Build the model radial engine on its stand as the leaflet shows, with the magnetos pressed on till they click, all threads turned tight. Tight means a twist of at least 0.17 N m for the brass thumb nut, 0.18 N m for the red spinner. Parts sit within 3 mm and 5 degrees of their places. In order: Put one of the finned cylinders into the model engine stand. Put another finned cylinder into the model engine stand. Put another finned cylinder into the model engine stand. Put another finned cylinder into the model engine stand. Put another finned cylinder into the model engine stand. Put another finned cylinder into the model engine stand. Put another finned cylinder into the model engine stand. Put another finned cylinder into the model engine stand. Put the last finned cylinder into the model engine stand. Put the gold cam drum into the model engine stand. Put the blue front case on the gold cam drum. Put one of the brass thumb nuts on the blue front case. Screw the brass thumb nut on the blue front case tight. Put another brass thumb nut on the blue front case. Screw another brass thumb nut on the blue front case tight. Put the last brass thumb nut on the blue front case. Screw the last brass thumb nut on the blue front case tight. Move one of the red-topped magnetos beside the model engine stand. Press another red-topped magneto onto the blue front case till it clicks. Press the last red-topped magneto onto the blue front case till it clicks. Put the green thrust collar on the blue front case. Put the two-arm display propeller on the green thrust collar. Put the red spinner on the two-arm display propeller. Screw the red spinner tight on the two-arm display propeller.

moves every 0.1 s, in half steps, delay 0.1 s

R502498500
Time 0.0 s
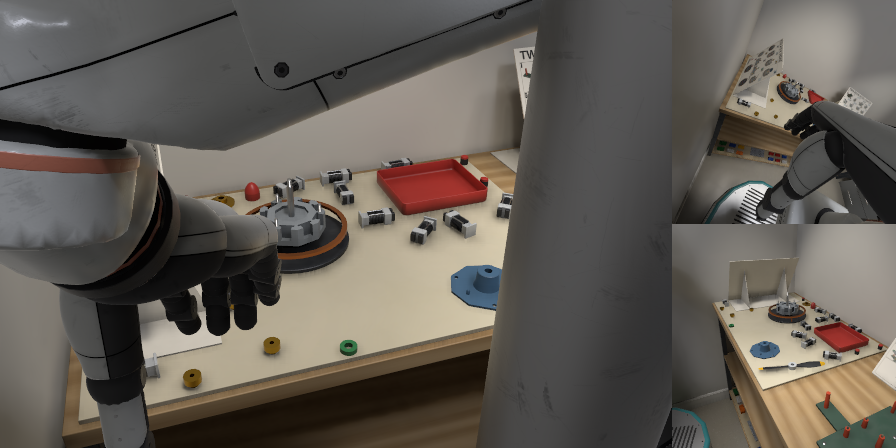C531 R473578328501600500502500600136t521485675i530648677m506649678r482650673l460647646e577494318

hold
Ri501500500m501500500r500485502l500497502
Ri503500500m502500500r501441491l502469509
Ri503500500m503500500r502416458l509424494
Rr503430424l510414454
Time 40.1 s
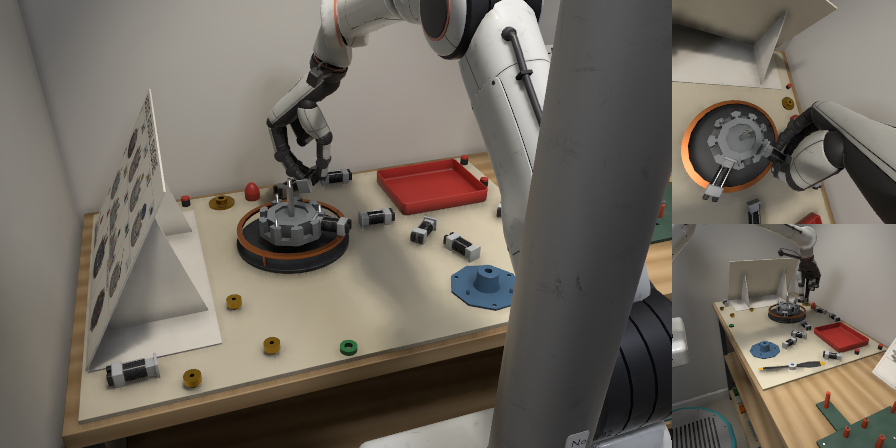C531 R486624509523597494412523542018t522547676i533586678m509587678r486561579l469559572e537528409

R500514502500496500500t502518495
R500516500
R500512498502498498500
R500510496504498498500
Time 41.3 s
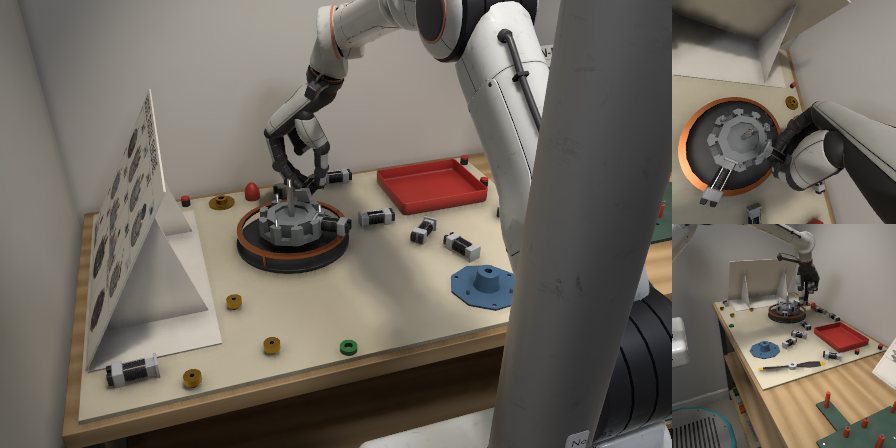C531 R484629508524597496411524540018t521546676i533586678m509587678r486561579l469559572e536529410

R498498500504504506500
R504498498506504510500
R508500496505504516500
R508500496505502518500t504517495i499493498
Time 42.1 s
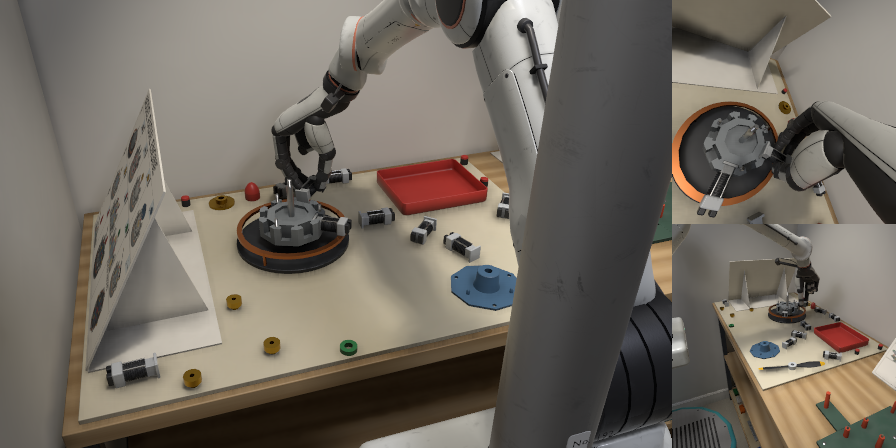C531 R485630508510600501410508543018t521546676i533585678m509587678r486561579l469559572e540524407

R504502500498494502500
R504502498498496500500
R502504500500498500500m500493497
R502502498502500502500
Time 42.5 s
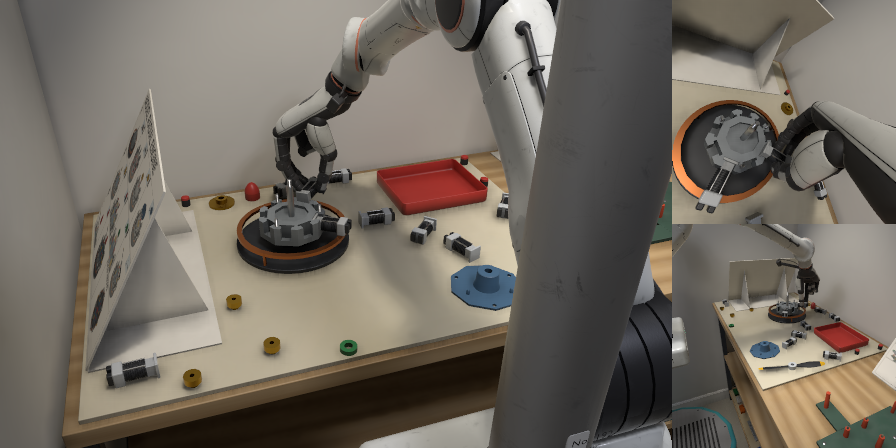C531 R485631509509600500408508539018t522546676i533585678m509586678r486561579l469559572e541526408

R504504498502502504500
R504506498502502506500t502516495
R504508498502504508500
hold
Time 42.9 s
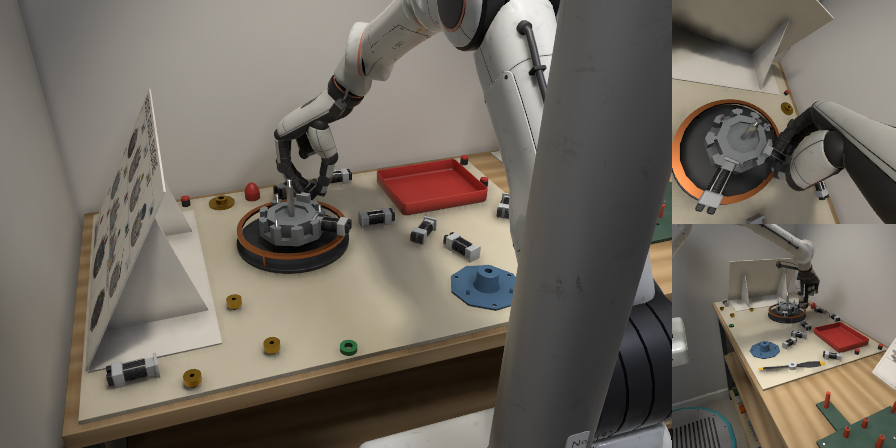C531 R485632509506600501408505540018t522546676i533585678m509586678r486561579l469559572e541525408

R502500498
hold
hold
R502506498502500502500
R502512498502500504500
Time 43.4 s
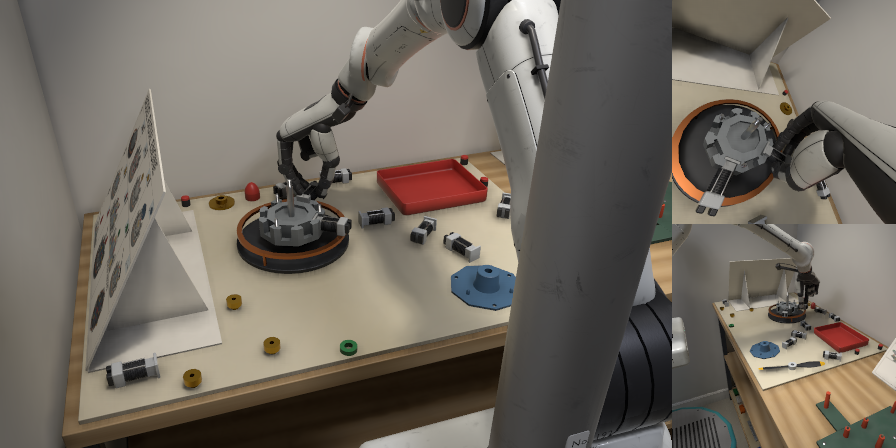C531 R485633509504600502409503541018t522546676i534585678m509586678r486561579l469559572e542525408

R502512500500500504500
R502508500498500502500
R502506500498500502500
R502502500498500502500
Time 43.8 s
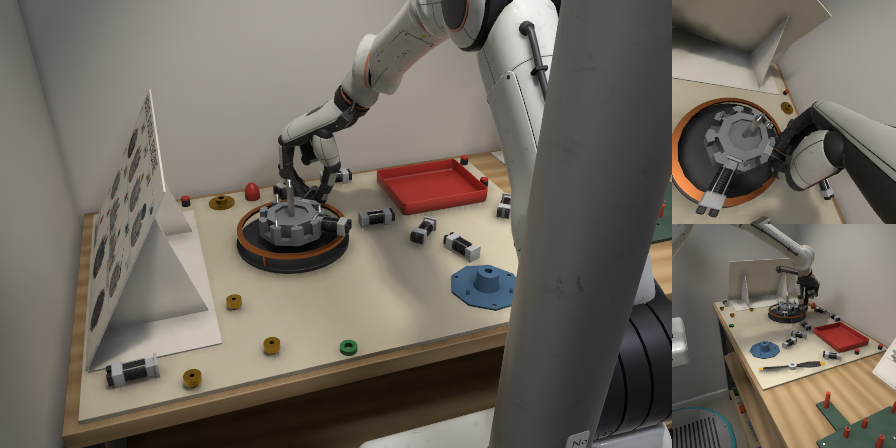C531 R485635509502600501409501541018t522546676i534585678m509586678r486561579l469559572e542526409

R502500498
hold
hold
Rt502513496i499495498m500495498
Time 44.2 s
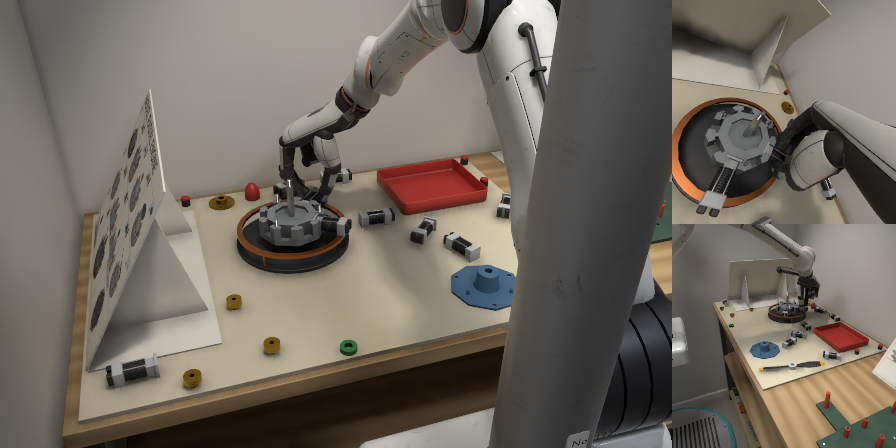C531 R485636509501600500409501541018t522546676i534585678m509586678r486561579l469559572e542527410

Rt501504499i500498499m500498499
Rt500499500i500501500m500501500
Rt500499500i500501500m500501500
Rt500498500i500502500m500502500
Rt500498500i500502500m500502500
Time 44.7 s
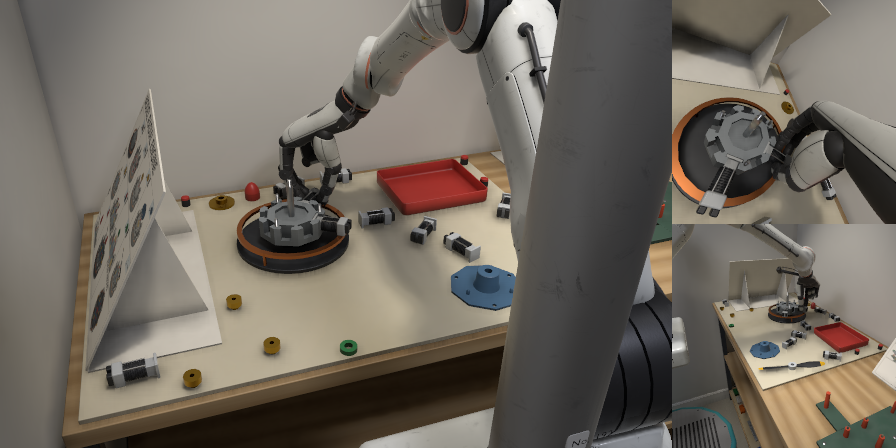C531 R485636509501600500409501541022t522544676i534587678m509588678r486561579l469559572e542527410

Rt500494500i500507500m500506500r500499502l500499502
Rt500493500i500509500m500508500r500500505
Rr500498505l500499506
Rr500497509l502496506
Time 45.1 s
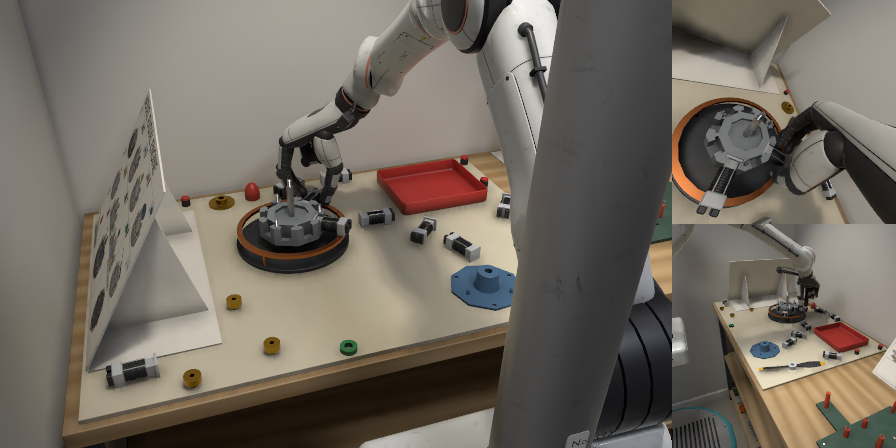C531 R485636509501600500409501541036t522538676i534595678m509595678r486560583l469558574e542527409

R500494500l501498508
R502476500r500499507
R504458498500502500500r500500503l500501504
R520454497498512502500r500500503l501500502
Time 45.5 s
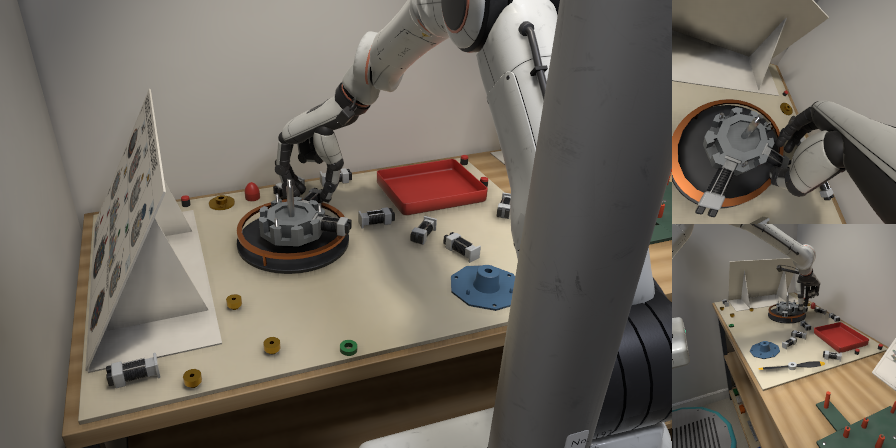C531 R485633509501600500409501541039t522536676i534597678m509597678r486557592l469556583e542526409

R538460496494524504500
R558480497492536506500
R570500495492544506500l500500501
R574510493492546506500
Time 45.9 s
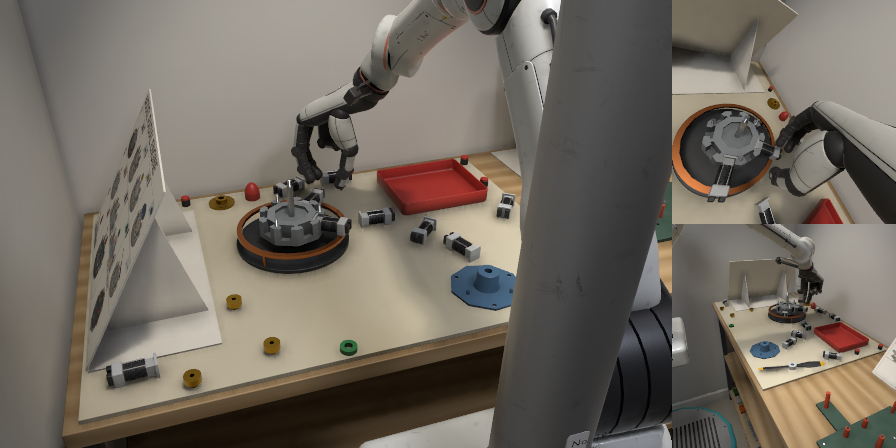C531 R495627508498600496420501560039t522536676i534597678m509597678r486557594l470556584e546521404

R576510494492548508500
R572508495494546508500
R570510493496544508500
R562508493496538506500
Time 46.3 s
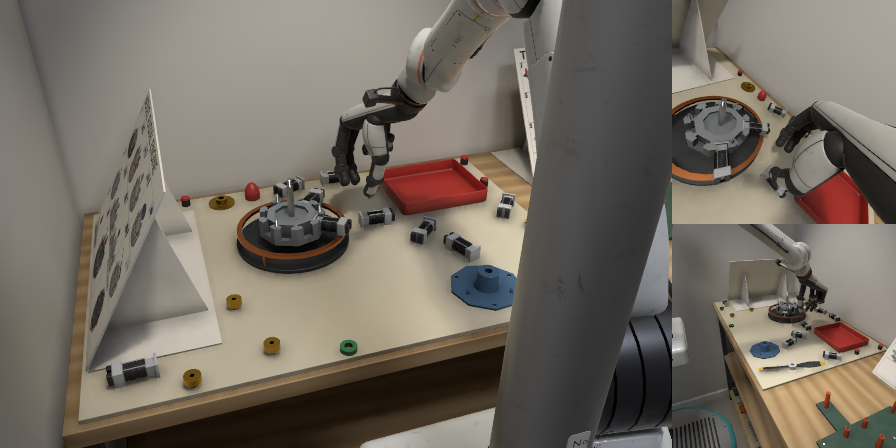C531 R510629507489599492446500584039t522536676i534597678m509597678r486557594l470556585e552516398

R554506495496532506500
R542504496498528504500
R536504496500522502500
R526504495500516502500
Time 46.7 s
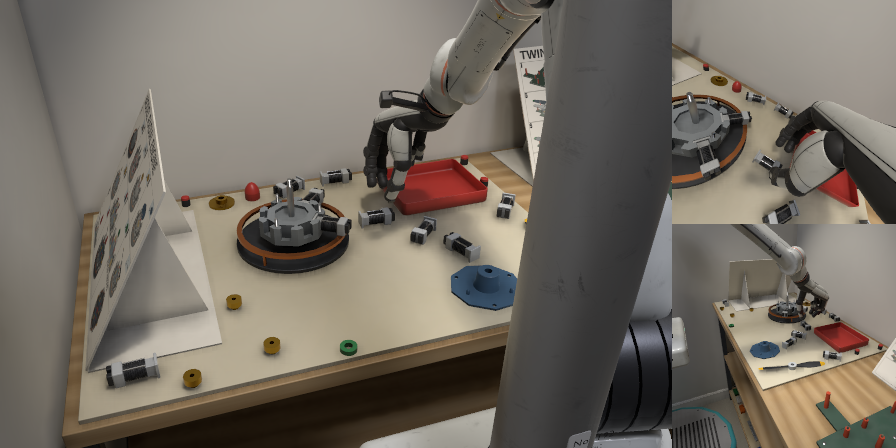C531 R521631506482598493468501595039t522536676i534597678m509597678r486557594l470556585e555513394

R518502497498512502500
R510500496
hold
hold
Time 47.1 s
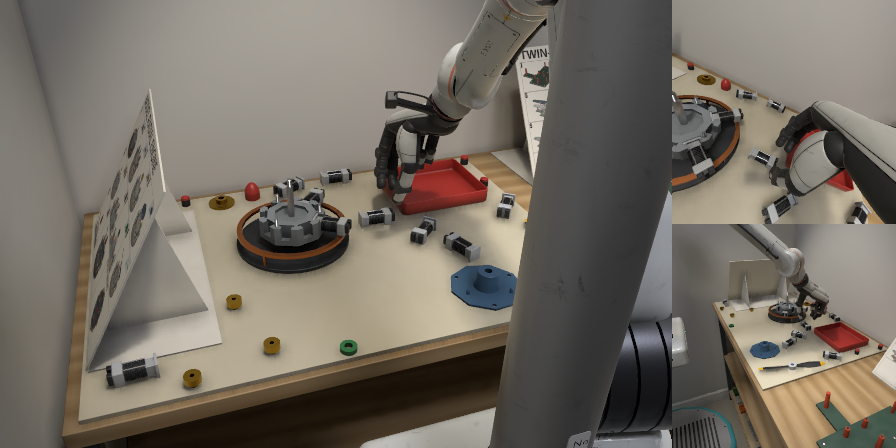C531 R524632506480598494475501597039t522536676i534597678m509597678r486557594l470556585e556512393

hold
R486508501
R474520505
R472534505
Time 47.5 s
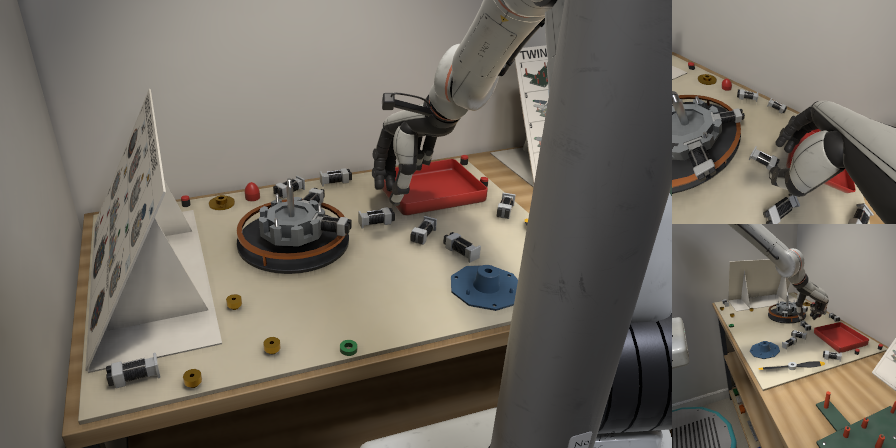C531 R522633506481598494475501597039t522536676i534597678m509597678r486557594l470556585e556513393

R482540501
R492540500
R500534498
R500526498
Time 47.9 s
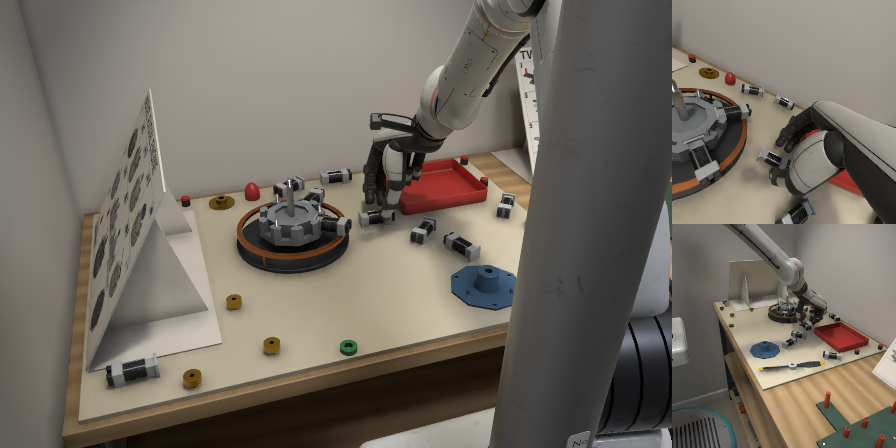C531 R519642507481598493475502597039t522536676i534597678m509597678r486557594l470556585e554516398

R500518498
R502508498
R502500498
hold
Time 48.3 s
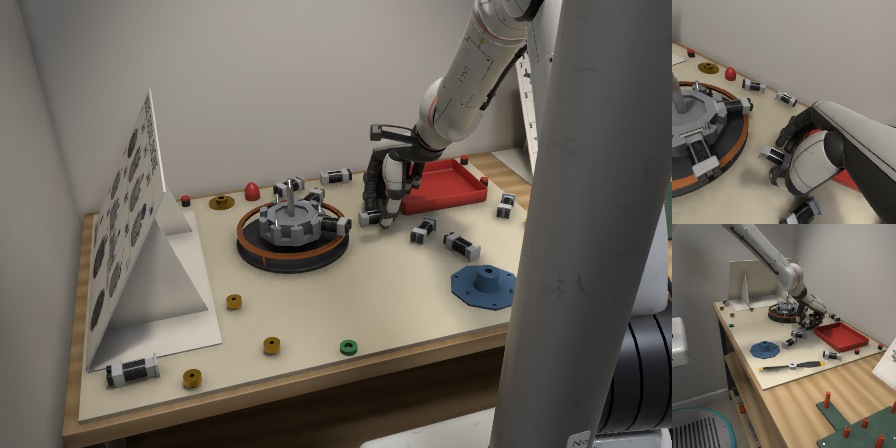C531 R519645507481598494475501597039t522536676i534597678m509597678r486557594l470556585e553517400

hold
Rt500505500i500495500m500494500
Rt500510500i500489500m500488500
Rt500511500i500489500
Rt500503500i500495500
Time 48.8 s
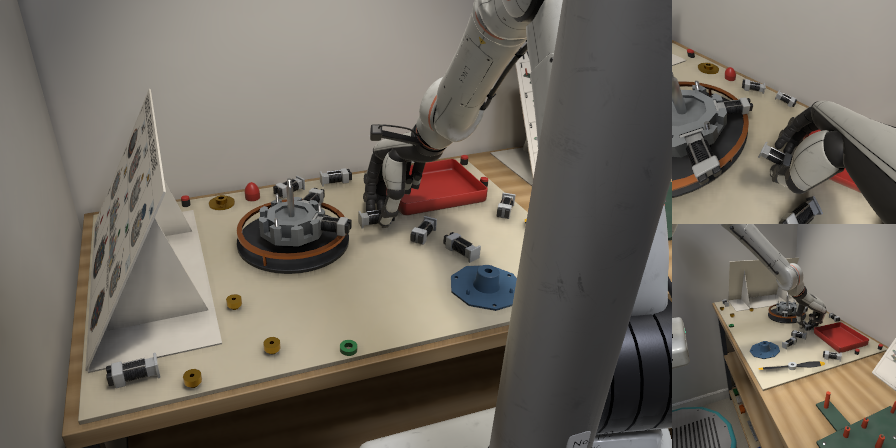C531 R519645507481598494475501597025t522543676i534589678m509589678r486557594l470556585e553517400

Rt500502499i499498499m499497498l500500499
Rt501515495i499493497m499491495r500500496l500500497
Rt502526491i498488496m499487494l501500496
Rt503529490i498487496m499486494r500500496l501501496
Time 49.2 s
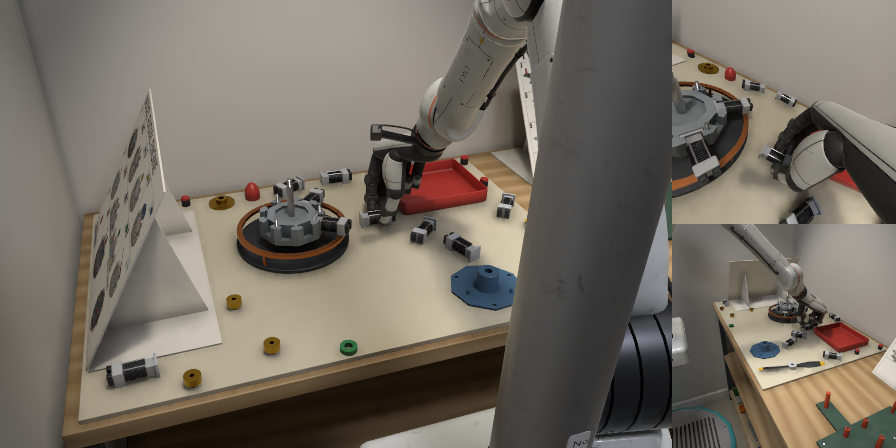C531 R519645507481598494475501597018t522546676i533584677m509586677r486557592l469556583e553517400

R500488498t502529490i498488496m499485494r500500496l501501496
R500468498i498487496m499484494r499500496
R494448496504498500500r499500496l501501497
R484434493506496500500t502526491i498488496m499485494r500501496l500501497
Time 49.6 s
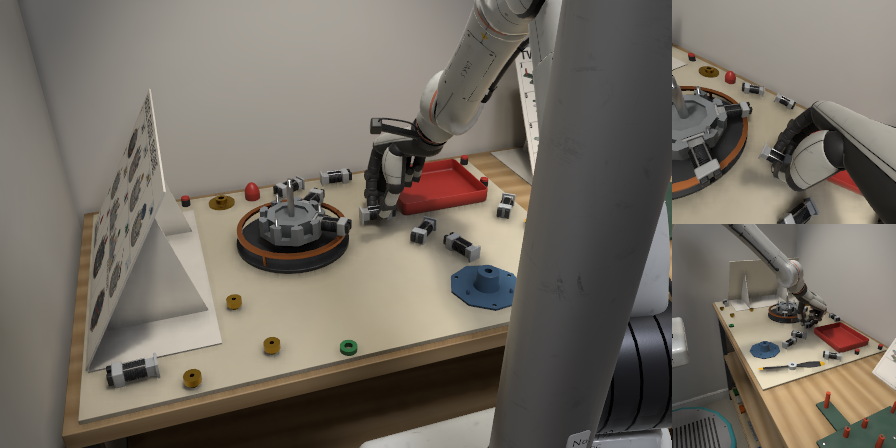C531 R518641507481598494475501597017t522547676i533584677m509586678r486557587l470557578e553516399

R467430484510492500500t501524492i498490496m500487494r500501496l500501497
R445426475516488501500t501521493i499491497m500488495r500501496l500501497
R435438469518484501500t501519494i499492497m500489495r500501497l500501497
R435452471518484503500t500518495i499493498r500501497
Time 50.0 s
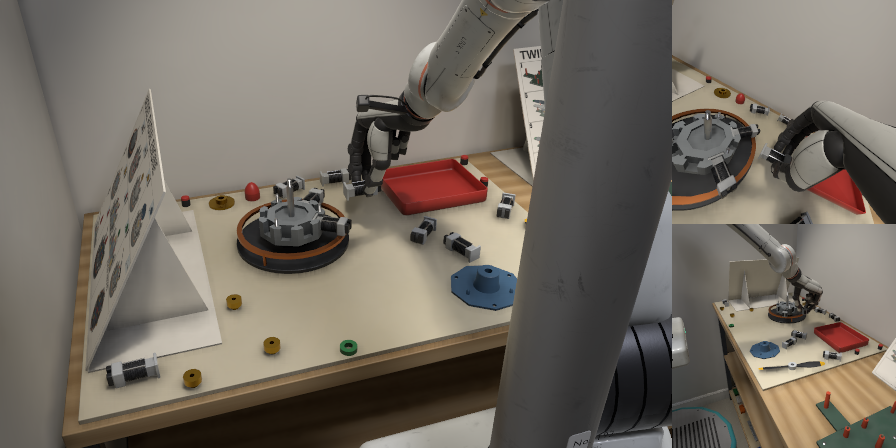C531 R509626504481598503468491594017t522546676i533583677m509586678r486558582l469558574e553510389

R445470475516486503500t500517495i499494498m499490496r499502498l500501498
R461486482512490503500t500517495
R474498489508494504500t500516495m499491496r499502499
R486508493504496504500i499495498
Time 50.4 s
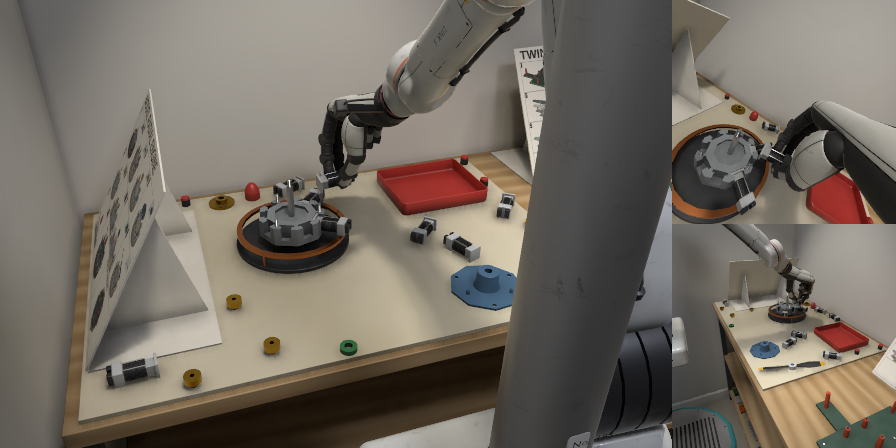C531 R498620500479597512460480589017t522546676i533584677m509586678r486560580l469560572e551507382

R494514496t500515495
R498516496
R500510498t500517495i499494498m500490496
R502504498t500519494i499493498m500489495
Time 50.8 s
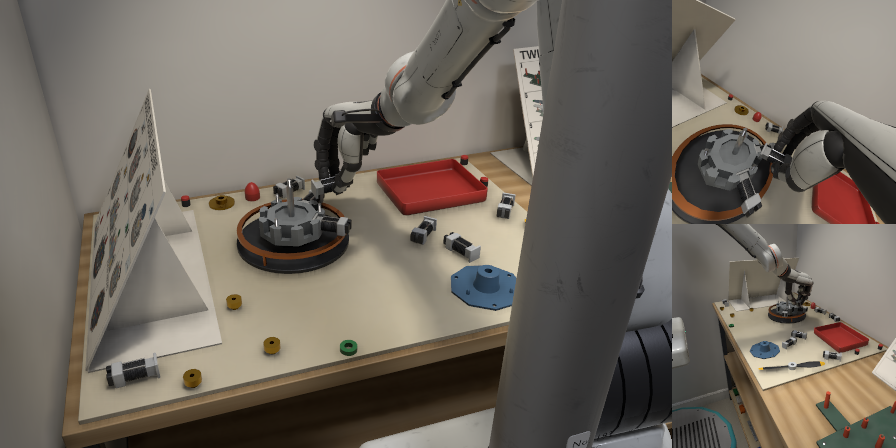C531 R497623499477597513459479589018t522546676i533584677m509586678r485561579l469560572e550508383

Rt500521493i499492497
hold
R500498498502500500500
hold
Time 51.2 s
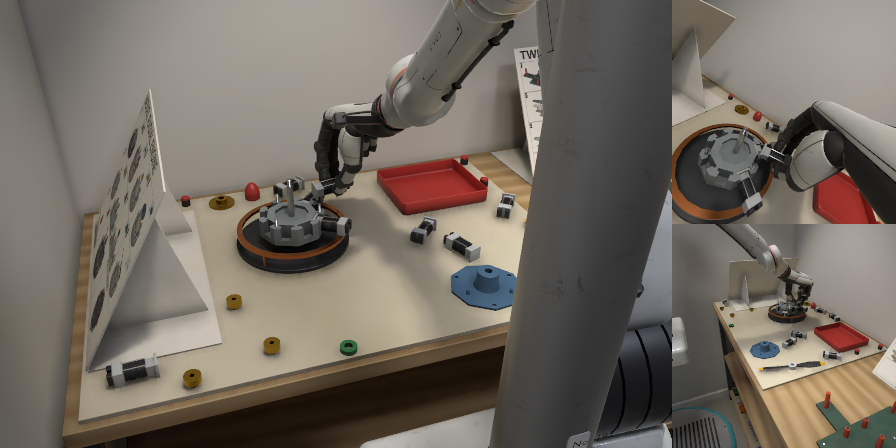C531 R497624499477597513459479589017t522546676i534583677m509586678r485561579l469560572e550508383

hold
Rm499488495
R502502500498500500500
R500510500496502502500
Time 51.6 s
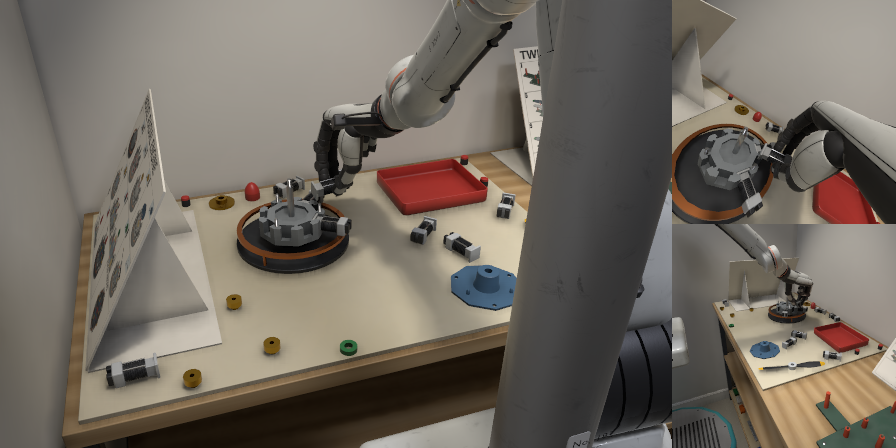C531 R497624499477597513459478588017t522546676i534583677m509586678r485561579l469560572e550508383

R500514500498504502500
R498512498500504498500
R500510498
R500508498502500498500
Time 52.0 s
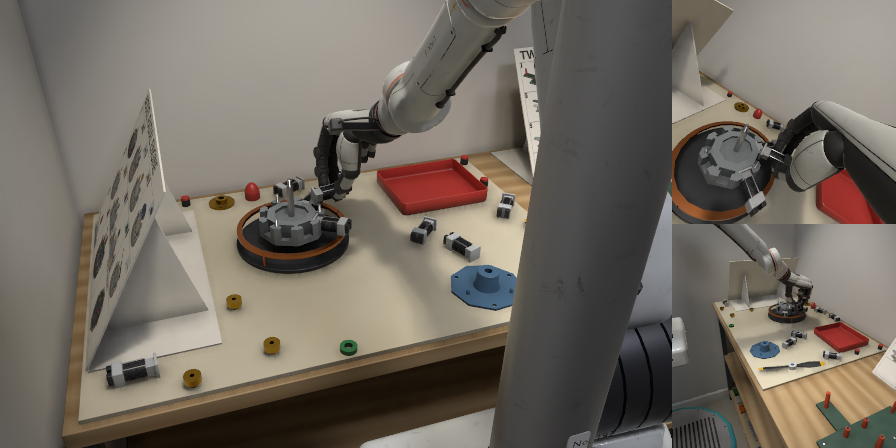C531 R496627500478597512461480590017t522546676i534583677m509586678r485561579l469560572e549509385

R500506498
R496500496
R496498496
R500498494
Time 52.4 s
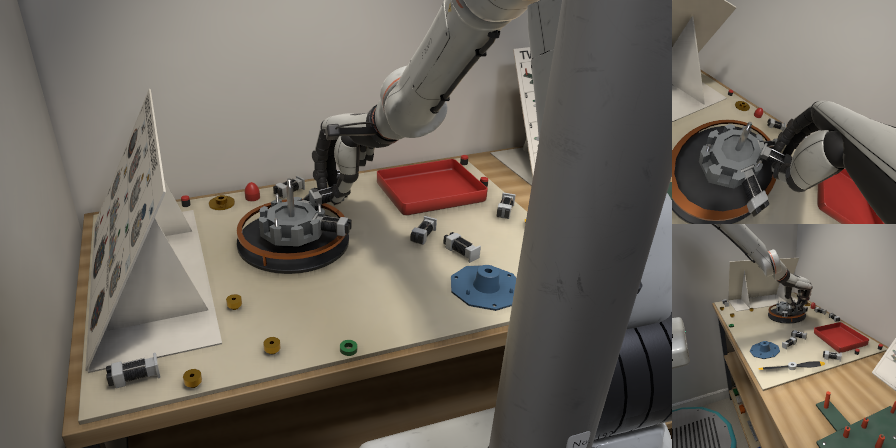C531 R495628499479597513460479589017t521546676i534583677m509586678r485561579l469560572e549509386

R502498492
R502498490
R502498490498500500500
R502498492496498498500
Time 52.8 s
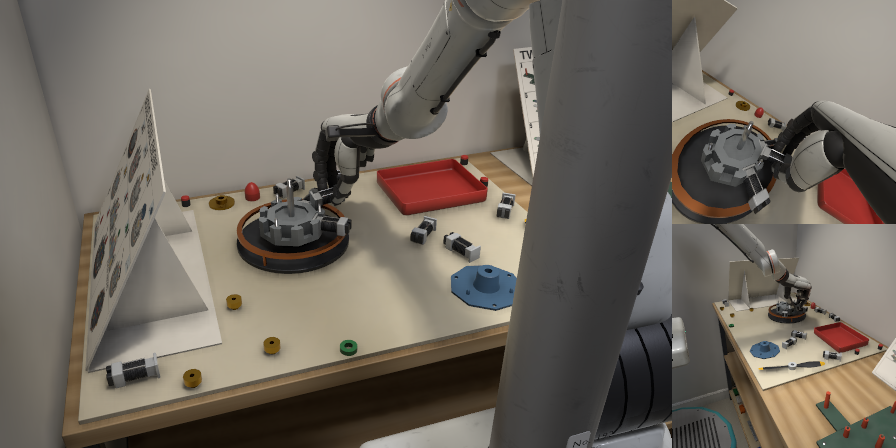C531 R496628498479597513460479590017t521546676i534583677m509586678r485561579l469560572e549509385

R500498498492496498500
R500500502490496498500
R500500502488498495500t502521493m499487494
R498500502488498495500
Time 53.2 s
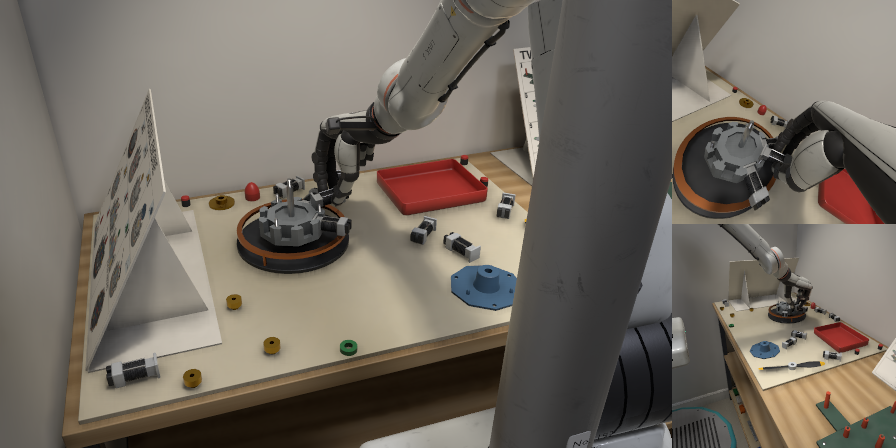C531 R496629498481598506458486590017t521546676i534583677m509586678r485561579l469560572e549509386

R496502504486498495500
R500504504488500497500
R502504502494502498500t502523493
R502502500498506500500
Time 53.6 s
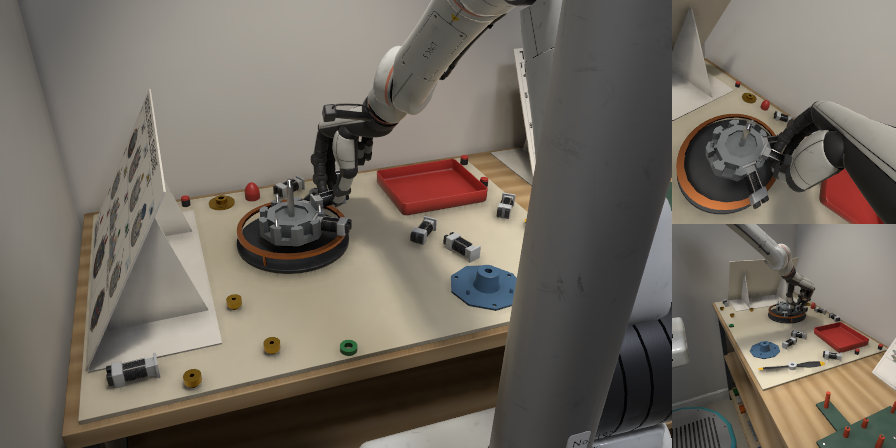C531 R496630499484599497457495590017t522546676i534583677m509585678r485561579l469560572e548511389

R502500500500506502500
R502500500500506502500
R502502500t501521493i498493498
R500502500
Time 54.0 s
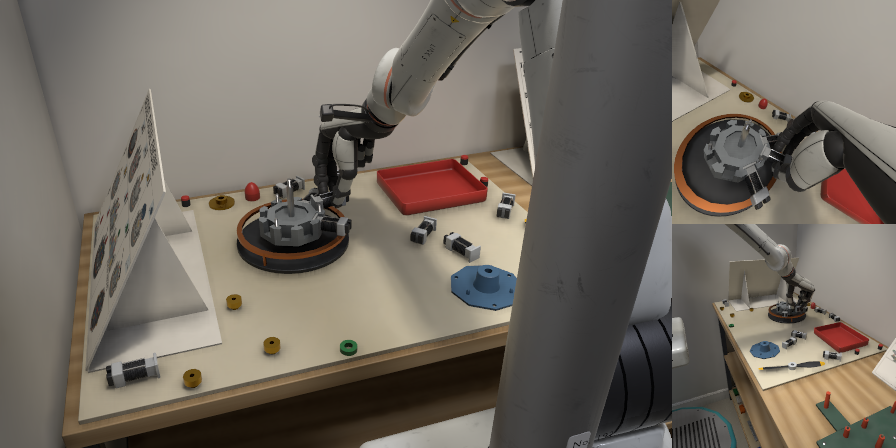C531 R496630499483599497461496592017t521546676i534583677m509586678r485561579l469560572e548511389

R500504500498500498500
R500506502496498498500
R500508502494496498500
R502508502494498500500t502520494i499494498m499488495
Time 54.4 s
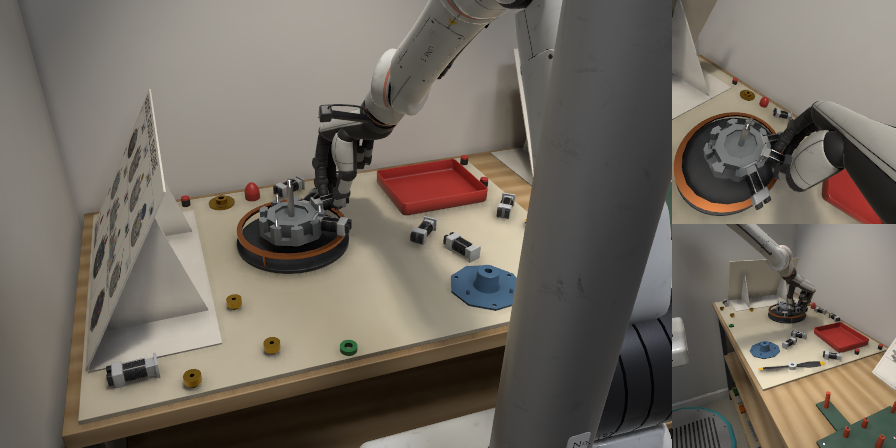C531 R496632499484599495460499592017t521546676i533583677m509586678r485561579l469560572e547512391

hold
R502498498500500500500
hold
Rt502519494
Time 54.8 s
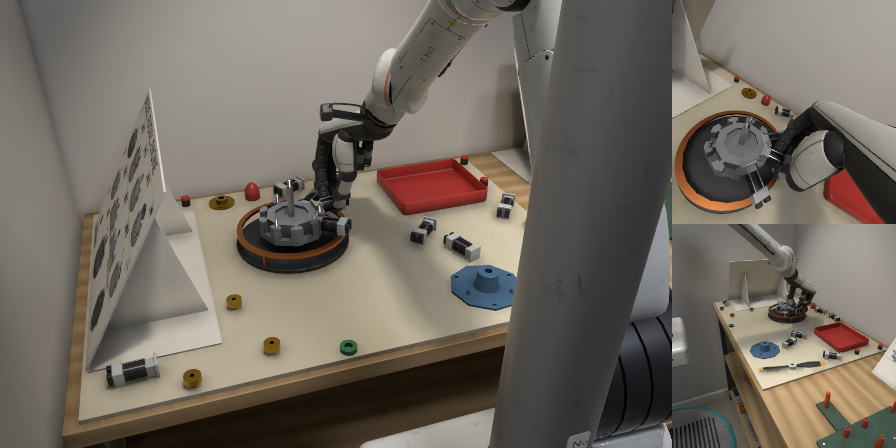C531 R496633499485599492459501591017t521546676i533583677m509586678r485561579l469560572e547513392

R502502498498500500500i499494498
R502508500
R502514500498500500500t501519494
R502512500498500502500
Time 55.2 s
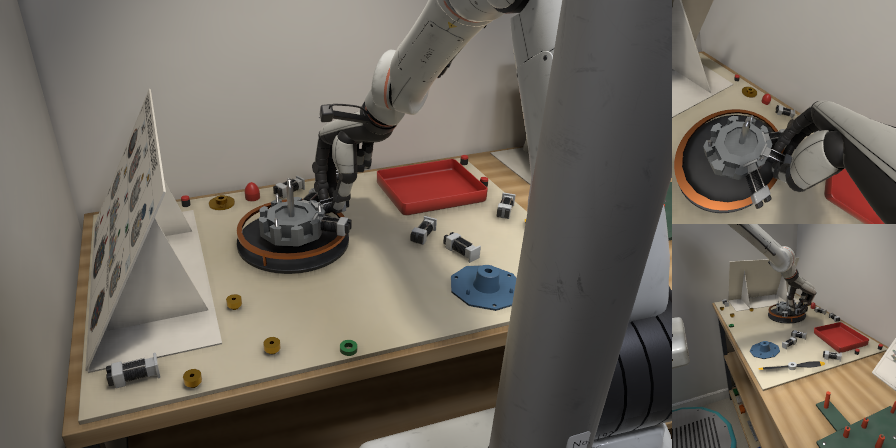C531 R496634499485598491459502591017t521546676i533583677m509586678r485561579l469560572e547513393

R502506500
R502502500500502502500
R502502498
hold
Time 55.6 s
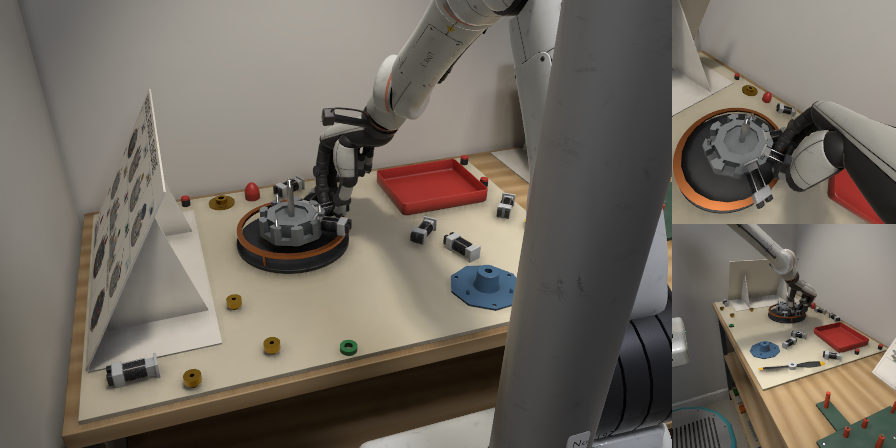C531 R496636499483598490460502592017t521546676i533583677m509586678r485561579l469560572e547514395

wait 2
Rt501510497i500497499m500494497
Rt501500500i500499500m500499500
Rt500499500i500501500m500501500
Rt500499500i500502500m500502500
Rt500499500i500503500m500502500
Rt500498500i500503500m500503500
Rt500493500i500508501m500507500r500500504l501498504
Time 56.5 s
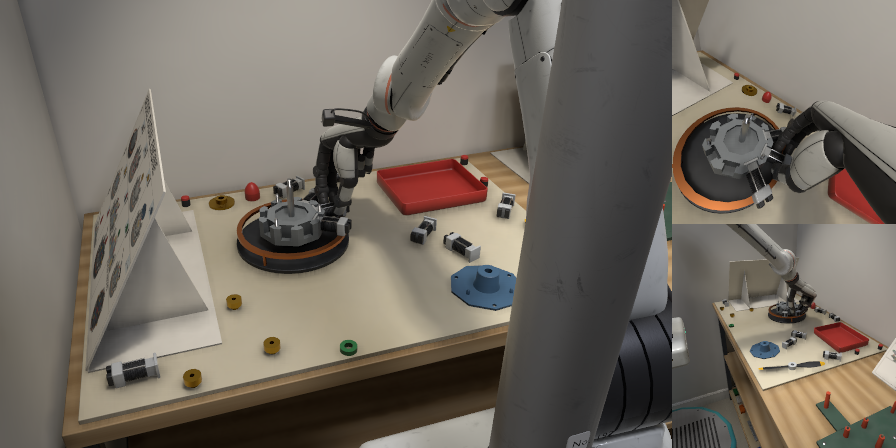C531 R496636499483598490460502592022t521544676i533585677m509588678r485561579l469560572e547514395

Rr500498505l500498504
Rt500497501i500506501r500497510l501497508
Rl500499505
R502486498r500500505l501500505
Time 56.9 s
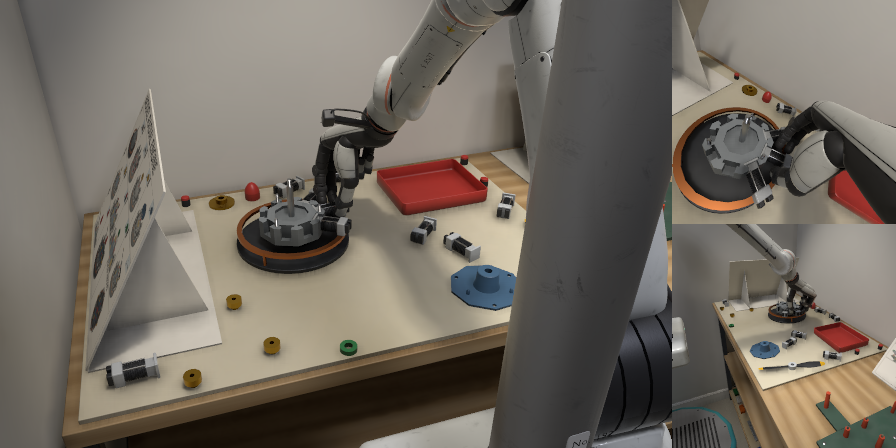C531 R496636499483598490460502592036t521537676i533593678m509595678r486558585l469557577e547514395

R502464498r500500503l501500502
R514452499500494500500r500500503l501500502
R536456498500484498500l500500502
R562476495502474498500r500500502l500500502
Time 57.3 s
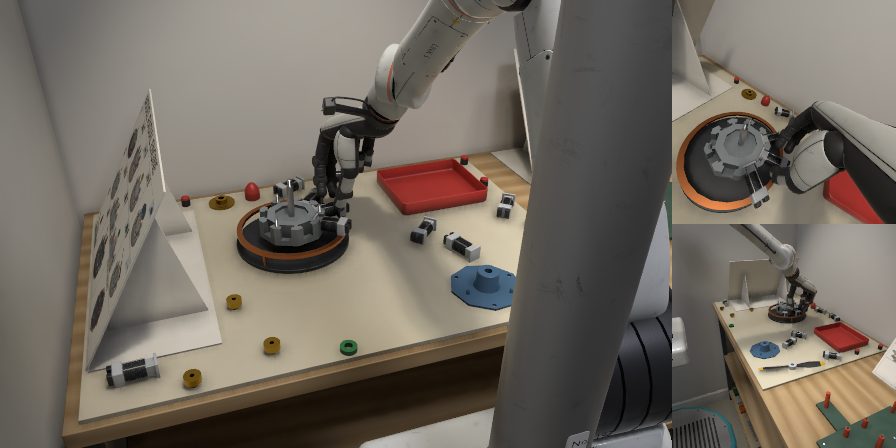C531 R497630499483598490458502591035t521538677i533594678m509595678r486558592l469556582e548513392

R580494492502468496500
R595508490502462496500l501499501
R603514491502458496500l501499501
R603514491504458498500
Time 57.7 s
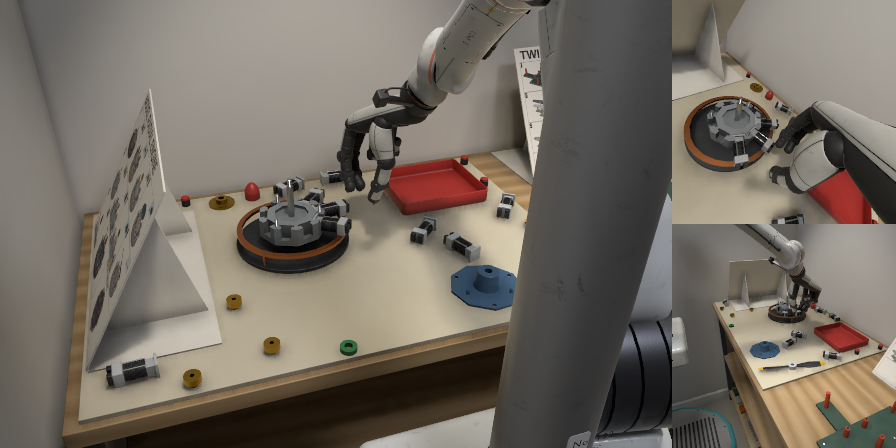C531 R513628498489599489438501579035t521538677i533594678m509595678r486558593l469556584e554512393

R593512490504462498500
R576510492502470498500
R562510493500476496500
R550508494500480496500
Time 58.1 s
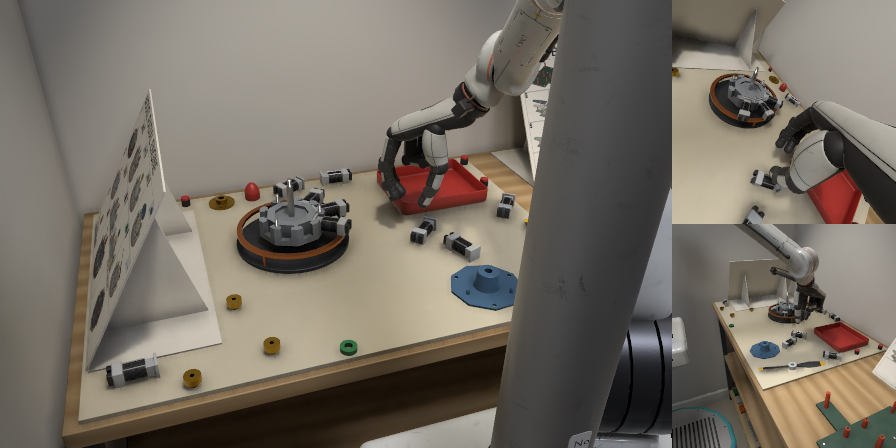C531 R533630496492599491419499559035t521538677i533594678m509595678r486558594l470555584e562515398

R536506494500484498500
R522502495500490500500
R510500496
hold
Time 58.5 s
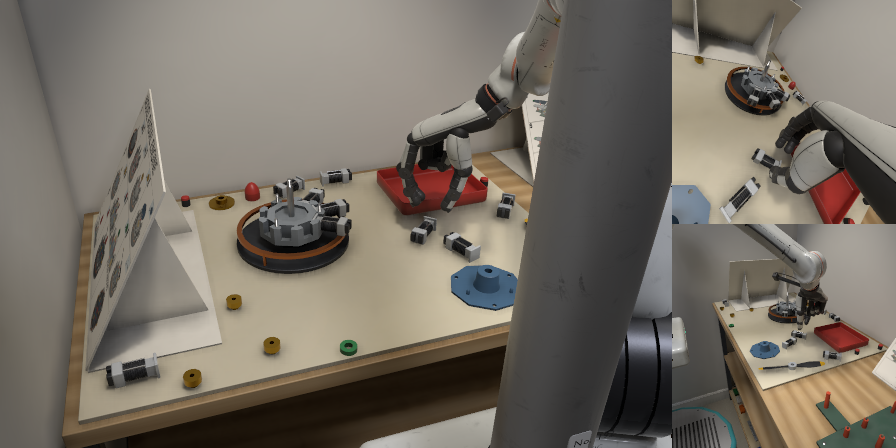C531 R541631496494599491412499548035t521538677i533594678m509595678r486558594l470555584e566517400

hold
hold
R492504494t500499500i501502500m500501500
R485512487t500498500m500502500
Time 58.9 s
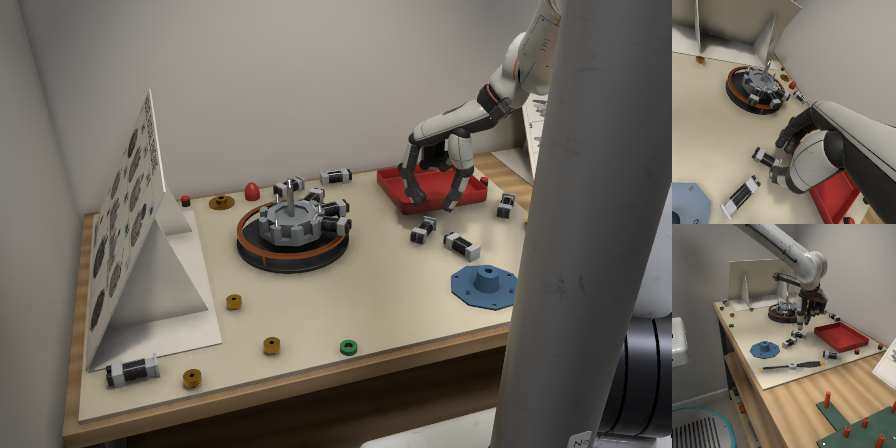C531 R542632496495599491412500548035t521538677i533594678m509595678r486558594l470555584e566518401

R481518485
R483522485i500501500
R488524489
R494528494
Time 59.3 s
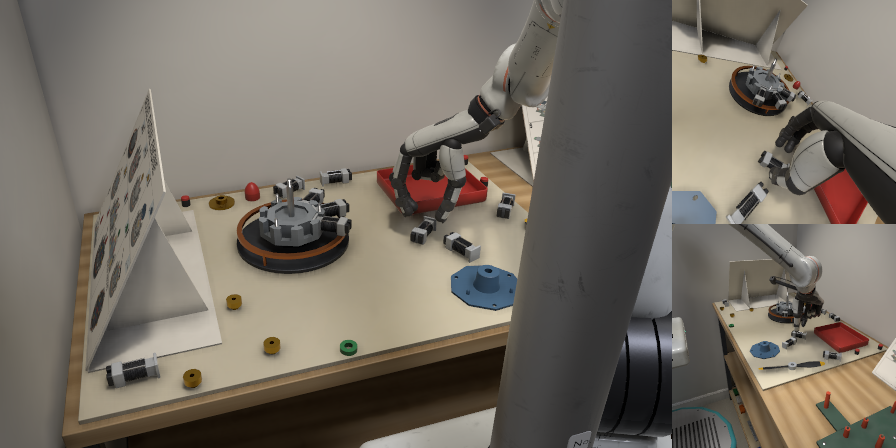C531 R538636493495599490412500548039t521536677i534596678m509597678r486558594l470555584e564517400

R496530498
R498530498
R500526498
R502520496
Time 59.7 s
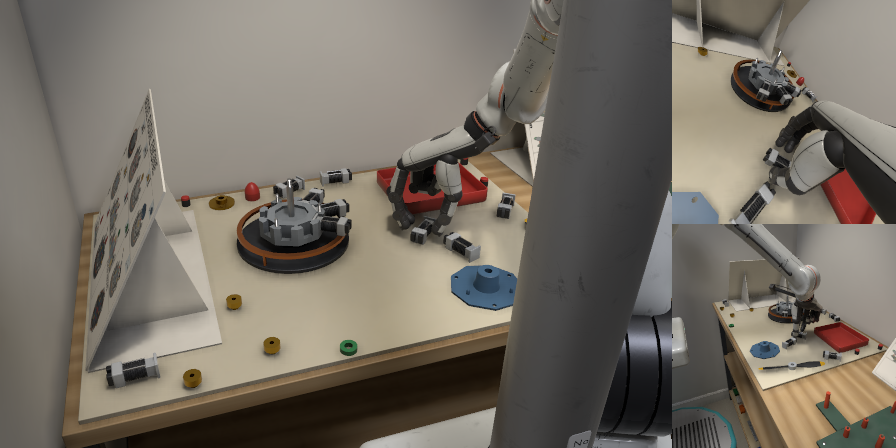C531 R537643493495599490412500548039t521536677i534597678m509597678r486558594l470555584e564519403

R502510498
hold
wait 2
Rt500507500i500493500m500493500
Ri500488500m500488500
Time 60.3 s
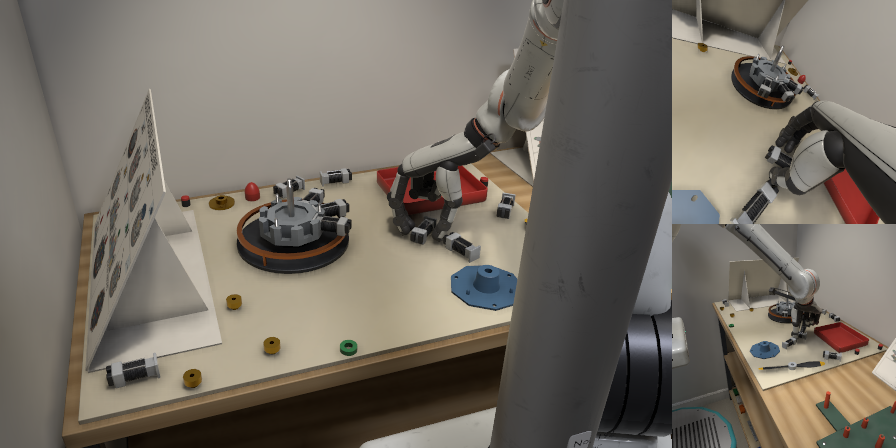C531 R537645493495599491412500548039t521536677i534597678m509597678r486558594l470555584e564520404

Rt500507500i500494500m500493500
Rt500506499i500494499m500494499
Rt500501499i500498499m500498499
Rt501510497i499493498m500494498r500500498l500500498
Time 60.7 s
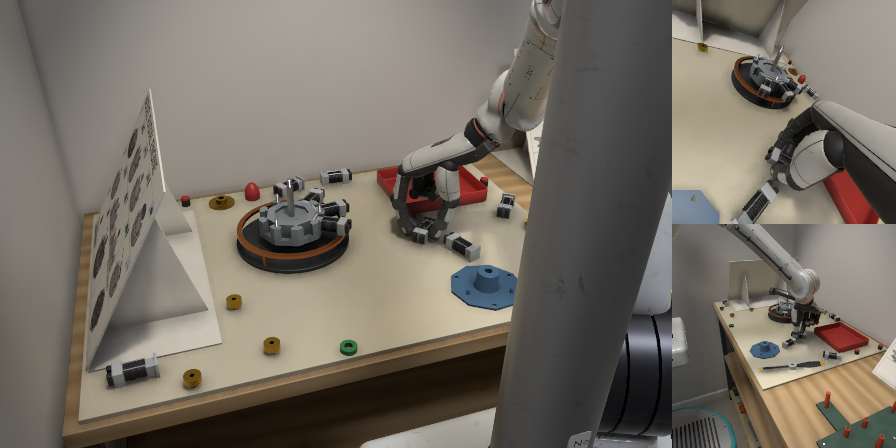C531 R537645493495599491412500548023t521544677i534588678m509588678r486558594l470555584e564520404

Rt502520494i498489497m499490496r500500496l501500496
Rt503528491i497486496m499487495r500500496l501501496
R500496498m499488495r500500496l501501496
R500494498t502526491r500500496l501501496
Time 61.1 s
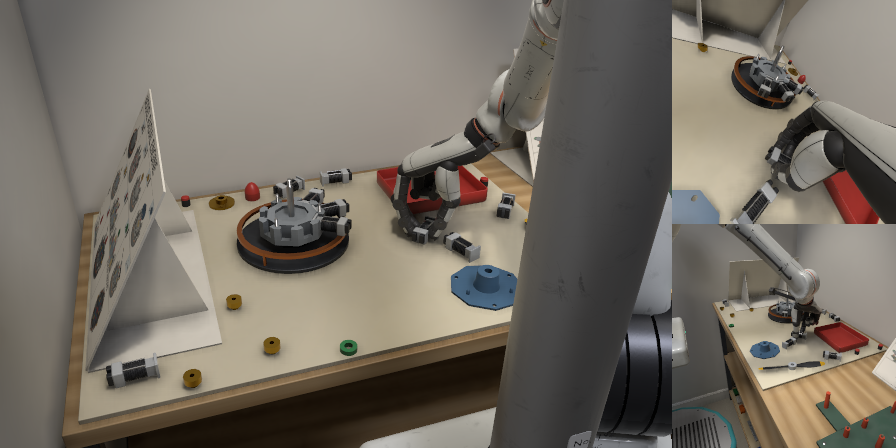C531 R537645493495599491412500548019t522545676i534586678m509585678r486557590l470556581e564520404

R500490498t502523493i498487496m500490496r500501496
R500486498t501521493i499488496m500491496r500501496l500501497
R500482498t501520494i499489496r500501496l500501497
R500480498t501518495i499490497m499492497r500501496l500501497
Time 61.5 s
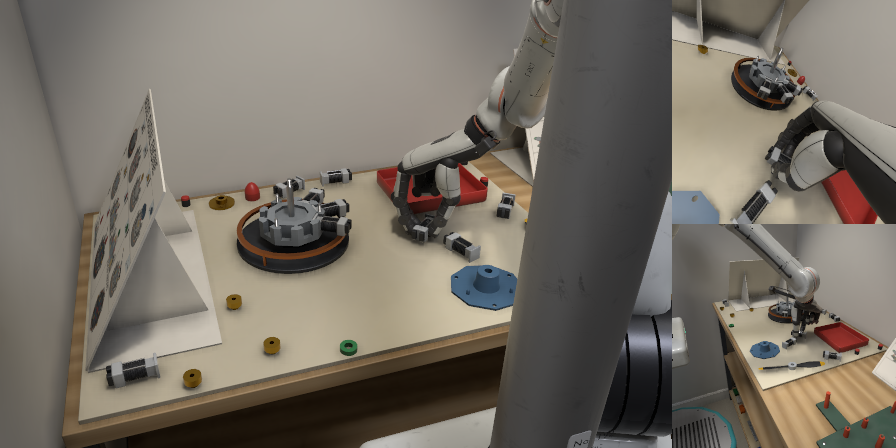C531 R537643493495599491412500548019t522545676i534586678m509585678r486558585l470557577e564520403

R500484498t501517495i498491497r500501496l500501497
Rm499493497
Rt501516495i498492497r499502498l500501498
Rl500501499
